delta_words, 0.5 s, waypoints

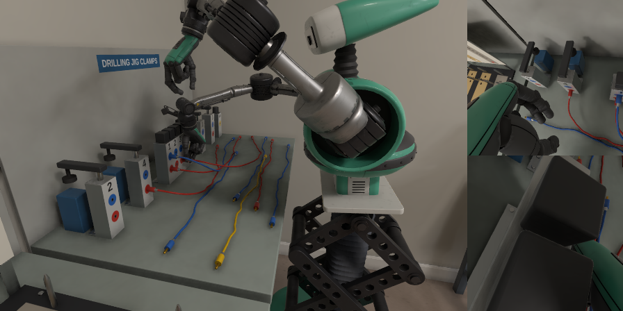R -187 398 1021, -20 93 -32, 40 37 84, 7, tips 12 39 123, 24 61 126, 8 61 125, -10 40 59, -21 40 53. L -140 92 807, 20 96 19, 84 -26 47, 24, tips 15 -27 124, 24 -67 125, 7 -67 125, -10 -41 66, -21 -39 60. Base. Camera 1310, 0 35 94, 100 0 0

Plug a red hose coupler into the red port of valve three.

R left 16 up 5 away 9 tipaway 1 ccw 11 tipleft 7 close 7t508533482i497476490m497480490r500503497l500501498 L left 5 down 2 tipaway 0 open 1t500500500i500500500m500500500r500501500l500500500 B501500501
